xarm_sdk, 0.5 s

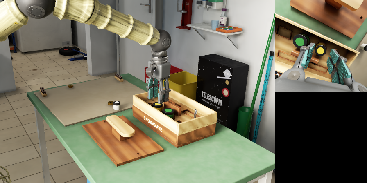R 865 -464 126, -1 0 -100, -26 97 0, 50. Camera 291 -1533 633, 38 85 -37, 91 -41 0
arm.set_servo_cartesian([864.9, -463.9, 126.3, 179.9, -0.7, -165.1])
arm.set_gripper_position(381)

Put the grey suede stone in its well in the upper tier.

arm.set_servo_cartesian([902.5, -377.9, 166.3, 179.9, -0.6, -165.1])
arm.set_gripper_position(339)
